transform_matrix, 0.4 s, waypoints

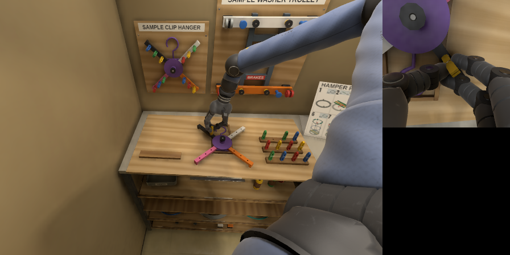R 677 -541 898, 8 19 -98, 50 84 20, 0, tips 0 -7 173, 15 16 177, -15 0 174. Base. Head -32 41. Camera 134 -64 1545, 63 -39 -67, -53 -85 -1
matrix: -0.861 0.502 0.083 0.677 0.508 0.840 0.189 -0.541 0.025 0.205 -0.979 0.898; gripper: 0.000; thumb: 0.000 -0.007 0.173; index: 0.015 0.016 0.177; middle: -0.015 0.000 0.174
base: 0.000 0.000 0.000
head: -0.562 0.720

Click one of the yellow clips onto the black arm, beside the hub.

matrix: -0.859 0.504 0.085 0.677 0.511 0.840 0.180 -0.542 0.019 0.198 -0.980 0.902; thumb: 0.000 0.019 0.158; index: 0.015 -0.012 0.166; middle: -0.015 -0.014 0.165
base: 0.000 0.000 0.001
